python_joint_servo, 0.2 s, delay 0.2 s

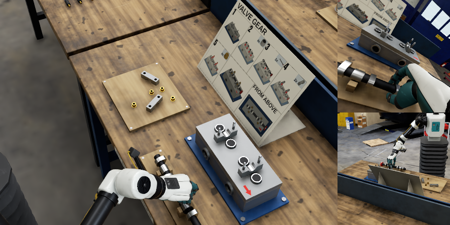R joints -9 43 110 11 -61 55, 440 -454 38, 17 0 -99, 83 -54 14, 23, tips 16 29 125, 24 62 126, 6 71 126, -10 40 66, -21 39 60. Torso joints 401. Base. Camera -86 -862 1197, 49 42 -76, 65 -76 0
arm.servo_j([-0.156, 0.752, 1.921, 0.184, -1.073, 0.955])
arm.gripper.move(0.023)
arm.move_thumb(0.016, 0.029, 0.125)
arm.move_index(0.024, 0.062, 0.126)
arm.move_middle(0.006, 0.071, 0.126)
arm.move_ring(-0.010, 0.040, 0.066)
arm.move_little(-0.021, 0.039, 0.060)
torso.move(0.401)
base.move(0.000, 0.000, 0.000)

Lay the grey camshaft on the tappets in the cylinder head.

arm.servo_j([-0.156, 0.751, 1.921, 0.183, -1.073, 0.955])
arm.gripper.move(0.003)
arm.move_thumb(0.017, 0.048, 0.118)
arm.move_index(0.022, 0.051, 0.122)
arm.move_middle(0.005, 0.060, 0.122)
arm.move_ring(-0.010, 0.040, 0.063)
arm.move_little(-0.020, 0.039, 0.057)
